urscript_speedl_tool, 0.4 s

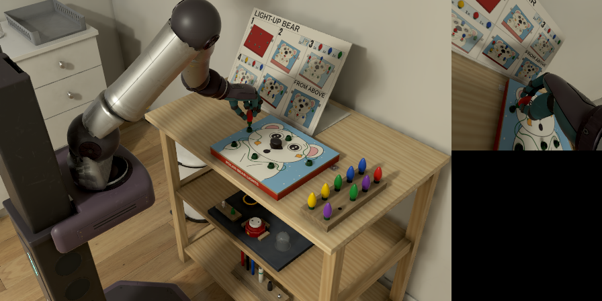R 33 784 1218, 24 97 8, 88 -25 42, 12, tips 15 33 124, 24 59 125, 6 61 125, -10 43 56, -22 42 51. Base. Camera 876, -3 60 80, 100 5 0

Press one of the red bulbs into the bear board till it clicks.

speedl(in_tool([0.000, -0.007, 0.025, -0.01, 0.01, 0.00]), a=5)
rq_move(254)
set_thumb([0.000, 0.000, 0.000])
set_index([0.000, 0.000, 0.000])
set_middle([0.000, 0.000, 0.000])
set_ring([0.000, 0.000, 0.000])
set_little([0.000, 0.000, 0.000])
set_base([0.000, 0.000, 0.000])
